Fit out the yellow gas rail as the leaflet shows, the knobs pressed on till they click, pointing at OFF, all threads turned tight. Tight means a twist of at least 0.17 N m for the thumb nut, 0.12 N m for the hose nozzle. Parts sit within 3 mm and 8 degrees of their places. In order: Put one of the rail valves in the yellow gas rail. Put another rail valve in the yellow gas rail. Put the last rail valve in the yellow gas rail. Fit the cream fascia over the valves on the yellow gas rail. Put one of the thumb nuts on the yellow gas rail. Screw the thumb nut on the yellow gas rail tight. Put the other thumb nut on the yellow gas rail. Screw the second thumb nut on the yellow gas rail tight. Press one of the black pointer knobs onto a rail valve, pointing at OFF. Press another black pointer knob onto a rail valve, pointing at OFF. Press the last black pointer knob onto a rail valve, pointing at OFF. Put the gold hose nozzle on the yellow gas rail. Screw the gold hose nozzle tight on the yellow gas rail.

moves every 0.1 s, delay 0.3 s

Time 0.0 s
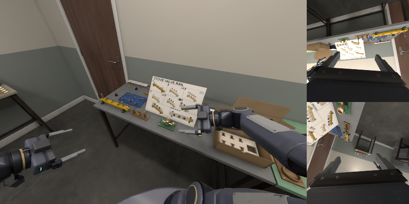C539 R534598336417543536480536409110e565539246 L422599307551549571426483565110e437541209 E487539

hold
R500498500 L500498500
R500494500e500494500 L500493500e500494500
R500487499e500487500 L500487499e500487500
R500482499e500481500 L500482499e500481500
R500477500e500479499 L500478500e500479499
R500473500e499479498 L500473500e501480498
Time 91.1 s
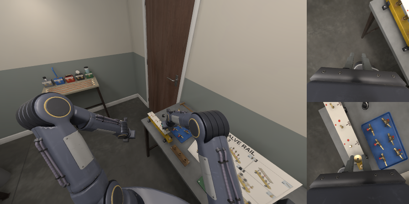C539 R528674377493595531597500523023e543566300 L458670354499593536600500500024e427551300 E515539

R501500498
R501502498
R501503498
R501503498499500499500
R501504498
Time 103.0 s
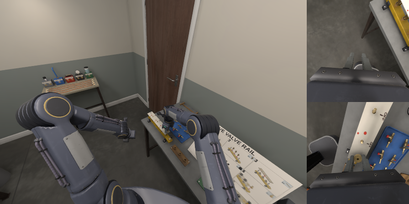C539 R528679375500600500569500573024e545580310 L458670354499593536600500500024e427551300 E515539

R501499500501558500500
R501499500501557499500
R501499500500558500500
R501499500500558500500
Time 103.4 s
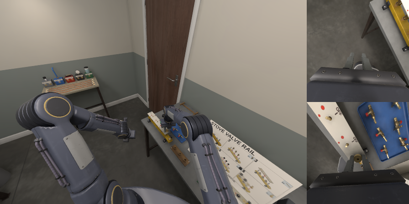C539 R528679375500600499599500483024e539581309 L458670355499593536600500500024e427551300 E515539

R501499500500558500500e482504496
R501499500501558499500
R501499499500558499500
R501499499500559500500
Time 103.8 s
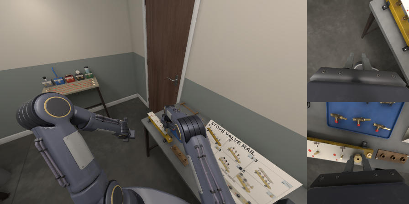C539 R528679375499600499559499419024e532582308 L458670355499593536600500500024e427551300 E515539

R501499499500557500500
R501499499500558499500
R501499499500546499500
R501499499500521500500
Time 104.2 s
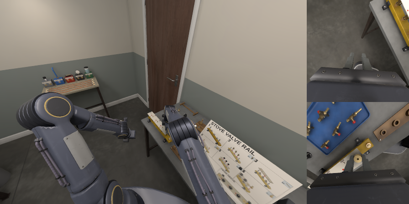C539 R528679376499600499467499406024e526584306 L458670354499593536600500500024e427551300 E515539

hold
hold
R501499499501500500508
hold
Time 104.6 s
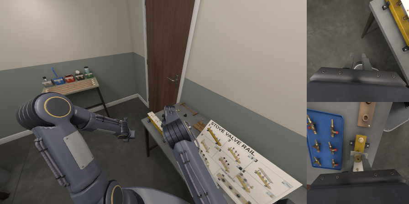C539 R528679376499600500431499428024e523585306 L458670354499593536600500500024e427551300 E515539

R501499499500500500500
hold
hold
hold
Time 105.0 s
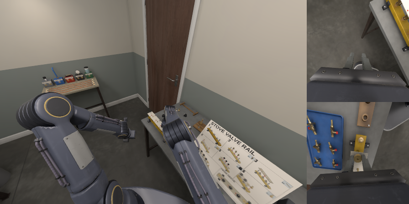C539 R528679376499600500431499428024e523585306 L458670354499593536600500500024e427551300 E515539

R501499498500496500500
R501499498500476500500
R501499499500454500500
R501500499500444500500
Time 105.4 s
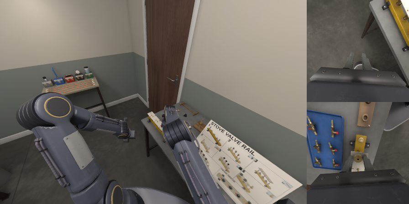C539 R528679376499600500432500427032e523585306 L458670354499593536600500500024e427551300 E515539

R500500499500441500500
R500499499500441500500e512497503
R501499499500442500500
R501499498500442500500
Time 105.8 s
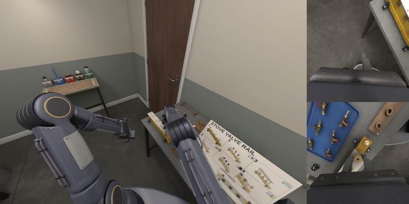C539 R528679376500600499503499400032e529583307 L458670354499593536600500500024e427551300 E515539

R501499499500443501500
R501499499500442501500
R501499499500442500500
R500499498500443500500
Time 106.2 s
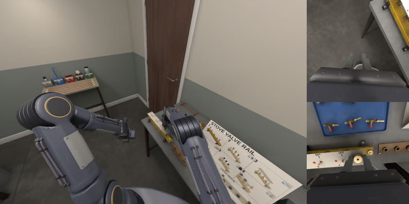C539 R528679375500600499571499430032e535581308 L458670354499593536600500500024e427552300 E515539

R500499499500442500500
R501500499500443500500e511501502
R501499499500442500500
R501499499500442500500
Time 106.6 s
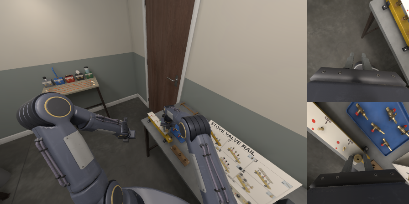C539 R528679376500600499598500520032e541581309 L458670354500593536600500500024e427552300 E515539

R501499499500441500500
R501499499500442500500
R501499498500443500500
R500499498500441501500
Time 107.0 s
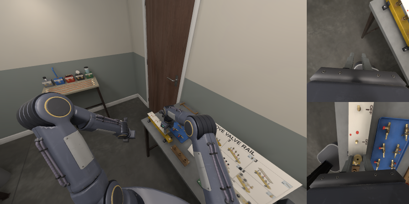C539 R528680376501600500557500582032e547581311 L458670354500593536600500500024e427552300 E515539

R500500499500443501500
R501500499501443500500
R501499499501441500500
R500499499500441500500
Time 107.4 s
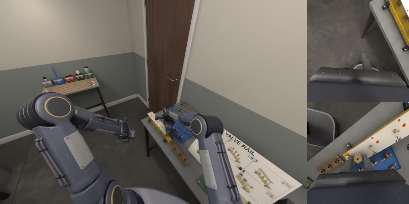C539 R528679376500600500474500597032e554583312 L458670354500593536600500500024e427552300 E515539

R501499499500447500490
R501499499500466500500
hold
hold
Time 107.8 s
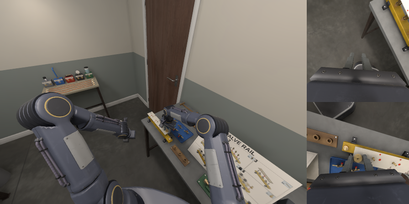C539 R528680376500600500409500542032e560585313 L457670354500593536600500500024e427552300 E515539

R500500499
hold
R501500499500504500500
R501500499500524500497
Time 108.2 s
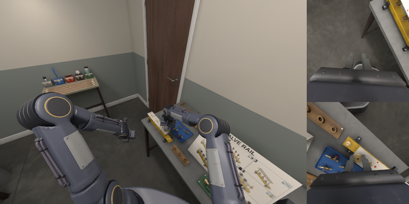C539 R528679376500600500403500523024e560585313 L458670354499593536600500500024e427552300 E515539

R501500499500546500500
R501500499500556500500
R501500499500557500500e483494497
R501500499500557500500
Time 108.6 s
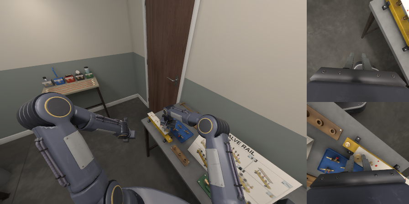C539 R528679376500600500417500556024e558584313 L458670354499593536600500500024e427552301 E515539

R500500499500558500500
R500500499500559500500
R500500499500558499500
R500500499500558499500
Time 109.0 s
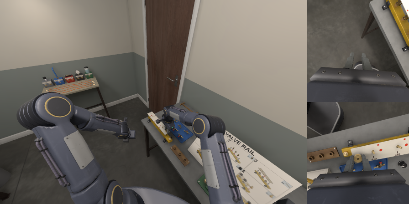C539 R528679376500600500479500598024e552582311 L458671355499593536600500500024e427552301 E515539

R500500499500558500500
R501500500501558500500
R501500500501558500500
R501500500500558500500
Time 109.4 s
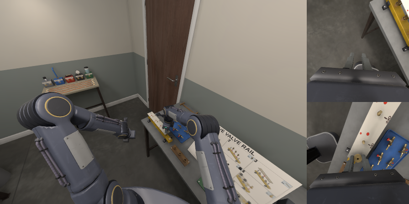C539 R528680375501600499561500579024e545581310 L458671355499593536600500500024e427552301 E515539

R501500500500557500500
R501500500500559500500
R501500500501558499500
R501500500501558499500
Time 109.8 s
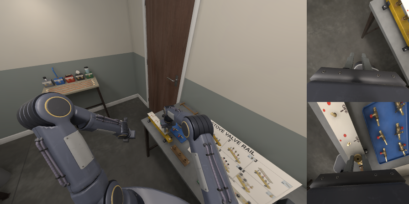C539 R528680375500600499600500493024e539581309 L458670355499593536600500500024e427552301 E515539

R501500500500557500500e483505497
R501500500500558500500
R501500500500558499500
R502500499500559499500
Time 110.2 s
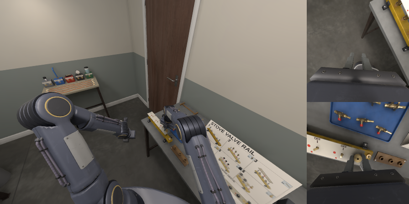C539 R528680376500600499568500426024e533582308 L458670355499593536600500500024e427552301 E515539

R502500499501558500500
R502500499501559500500
R501500499500555499500
R501500499500533499500
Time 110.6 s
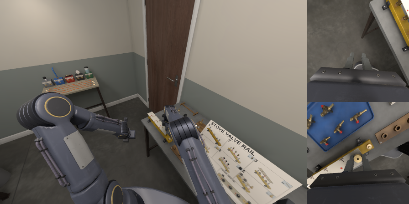C539 R528680376499600499488499401024e527584307 L458670355499593536600500500024e427552300 E515539

R501500499500512500500
hold
hold
R501500499500500500508
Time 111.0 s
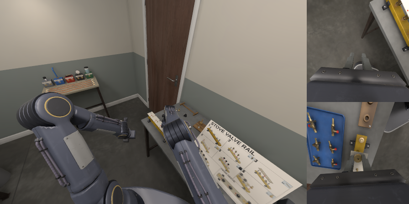C539 R528680376499600500431499427024e523585306 L458670354499593536600500500024e427552300 E515539

hold
hold
hold
R501499499501496500500
R501498498501475500500
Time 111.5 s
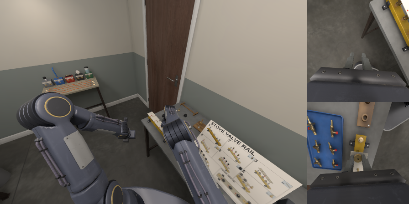C539 R528680376499600500431499428032e523585306 L458670354499593536600500500024e427552300 E515539

R500498498500454500500
R501499499500444500500
R501500499500443500500e511499504
R501499499500443500500
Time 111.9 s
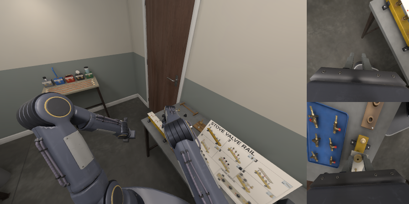C539 R528680376500600500471500404032e526584306 L458670354499593536600500500024e427552300 E515539

R500499499500443500500
R500499499500442500500
R501499499500442500500
R501499499500442500500
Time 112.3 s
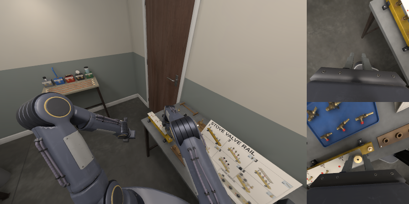C539 R528680376500600499545500411032e531582307 L458670354500593536600500500024e427551300 E515539

R501499498500442500500
R501499498500442500500
R500499499500441500500
R501500499500441500500
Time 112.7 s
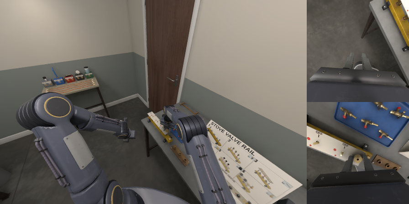C539 R528679376501600500599499487032e538581309 L458670354500593536600500500024e427551300 E515539

R501499499500441500500
R501499499500443500500e512502503
R500499499500443500500
R500499499500442500500
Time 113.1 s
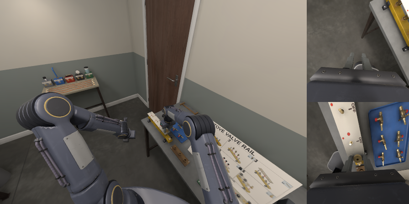C539 R528680376501600500580499560032e545581310 L458670354499593536600500500024e427551300 E515539

R501500498500443500500
R501500498500443500500
R500499499500442500500
R501499499500442500500
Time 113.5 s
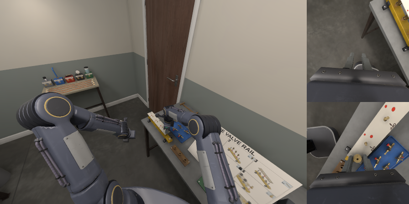C539 R528680375501600500495500600032e551582311 L458670354499593536600500500024e427552300 E515539

R501499499500442500500
R500499499500441500500
R500500499500446500490
R501500499500466500500
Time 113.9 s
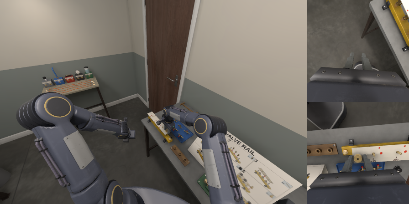C539 R528680376500600500428500569032e557584312 L457670354500593536600500500024e427552300 E515539

hold
R500499499500498501500
R501499498500504500500
R501499498500525500500
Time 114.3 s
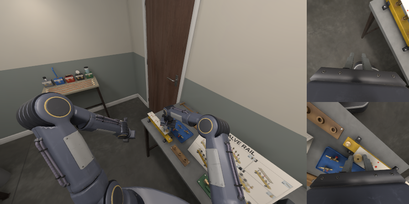C539 R528680376500600500403500523024e560586313 L457670354499593536600500500024e427552300 E515539

R501499498500546500497
R501499498500556500500
R500499498500558500500e483494497
R500499499500558500500
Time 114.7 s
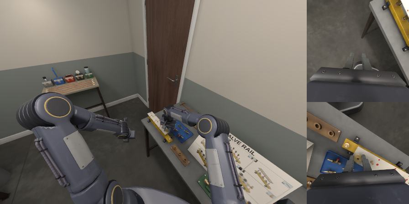C539 R528680376500600500423500564024e558584312 L457670354499593536600500500024e427551300 E515539

R500499499500558500500
R500499499500558500500
R500499499500559500500
R500499499500558500500
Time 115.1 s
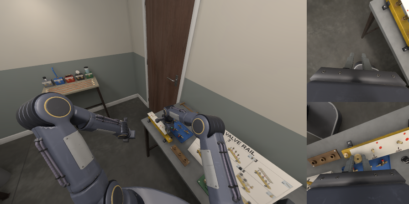C539 R528680376500600500499500600024e552582311 L457670354499593536600500500024e427551300 E515539

R500499500500558500500
R500499500500559500500
R500499500500558500500
R501499500500558500500
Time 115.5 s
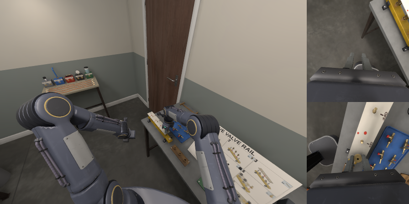C539 R528680375500600500569500572024e546581310 L457670354499593536600500500024e427552300 E515539

R501499500500558500500
R501499500501557499500e482502497
R501499500501558499500
R501499500500558500500
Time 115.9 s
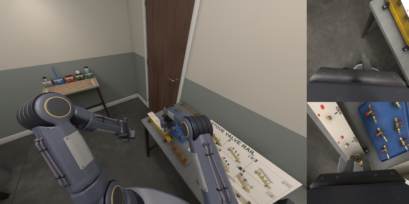C539 R528680375500600499598500483024e540581309 L458670355499593536600500500024e427552300 E515539

R501499500500559500500
R502499500500558500500
R502499500501558500500
R502499500500559499500
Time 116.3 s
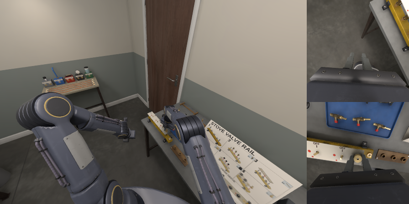C539 R528680375500600499559499419024e533582308 L458670354499593536600500500024e427551300 E515539

R502499499500557499500e483507497
R502499499500558499500
R502499499500553500500
R502499499500534500500
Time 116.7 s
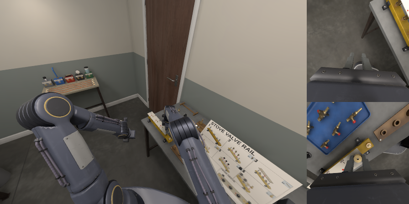C539 R528680376499600499466499406024e527584306 L458670354499593536600500500024e427551300 E515539

hold
R501499499500502499500
hold
hold
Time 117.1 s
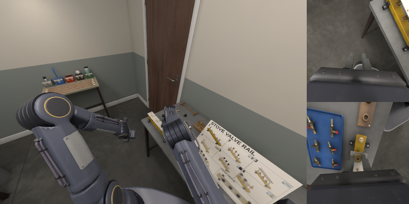C539 R528680376499600500431499428024e523585306 L458670354499593536600500500024e427551300 E515539

R502499499501499500508
hold
R502499499500500500500
hold
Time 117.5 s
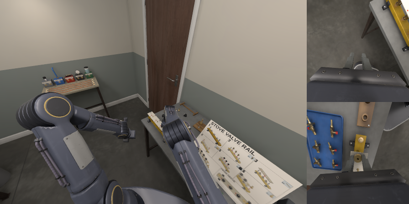C539 R528680376499600500431499428024e523585306 L458670354499593536600500500024e427551300 E515539

hold
R500499498
R500499498500496500500
R500499499500476500500
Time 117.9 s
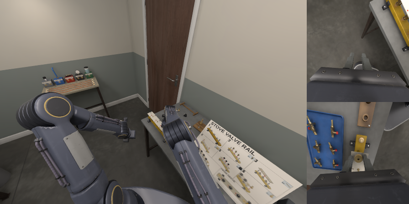C539 R528680376499600500431499428032e523585306 L458670354499593536600500500024e427551300 E515539

R501499499500454500500
R501499499500444500500
R501500498500441500500
R501499499500442500500
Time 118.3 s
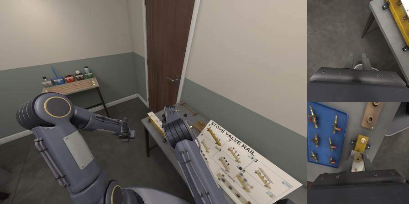C539 R528680376500600499471499404032e526584306 L458670354499593536600500500024e427551300 E515539

R501499499500443500500e512497502
R500499499500442501500
R500499498500443501500
R501499499500442500500
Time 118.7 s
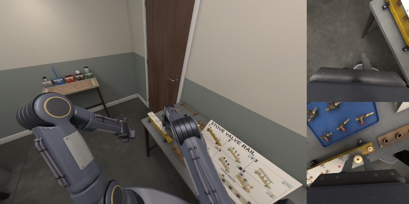C539 R528680376500600499545499411032e532582308 L458670354499593536600500500024e427551300 E515539

R501500499500441500500
R501499499500441500500
R501499499501443500500
R500499498500441500500
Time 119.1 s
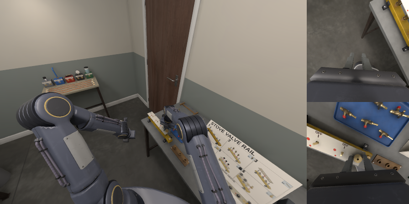C539 R528680376500600499599500487032e538581309 L458670354500593536600500500024e427551300 E515539

R501499498500442500500e511502503
R501499499500441500500
R501499499500442500500
R500499499500442500500
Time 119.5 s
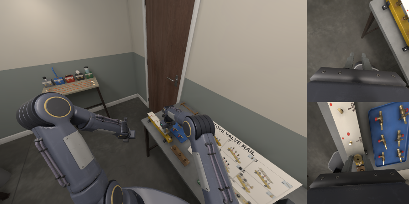C539 R528680376501600500573500568032e544581310 L458670354500593536600500500024e427551300 E515539

R501500499500442500500
R501500499500442500500
R500499499500442500500
R500499499500443500500
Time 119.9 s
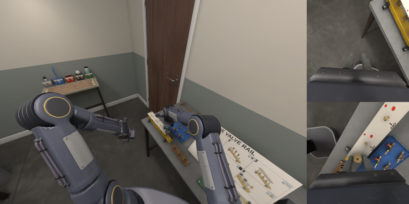C539 R528680376501600500494500600032e550582311 L458670354500593536600500500024e427551300 E515539

R500499498500442500500
R501499498500442501500
R501499499500445501486
R501500499500466500500
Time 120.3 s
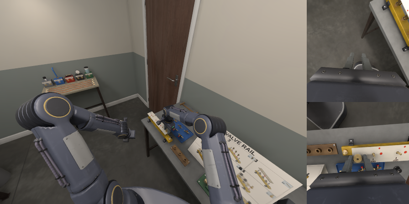C539 R528680376501600500428500569032e556584312 L457670354500593536600500500024e427551300 E515539

R500500499500488500500
R500499499
hold
hold
